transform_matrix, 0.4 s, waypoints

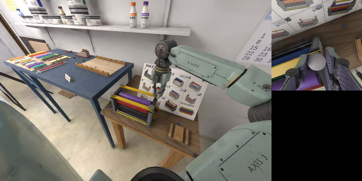R 638 152 1001, 0 0 -100, -25 -97 0, 28. Base. Head 32 39. Camera 228 45 1355, 65 41 -64, 53 -85 0
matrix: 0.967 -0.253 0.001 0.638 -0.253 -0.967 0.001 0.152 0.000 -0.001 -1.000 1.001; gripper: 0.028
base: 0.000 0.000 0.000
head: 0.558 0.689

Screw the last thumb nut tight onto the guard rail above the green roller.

matrix: 0.945 -0.327 -0.001 0.639 -0.327 -0.945 0.000 0.151 -0.001 0.000 -1.000 1.002; gripper: 0.000
head: 0.549 0.689
